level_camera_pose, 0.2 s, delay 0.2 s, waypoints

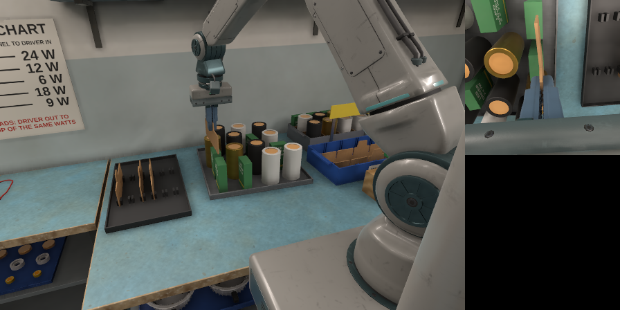R -69 292 769, -3 100 9, -96 0 -29, 2. Base. Camera 486, -1 45 89, 100 3 0
R483573442497600509404500471002 B500500500

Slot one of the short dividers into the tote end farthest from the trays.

R508573447497599510404500472000
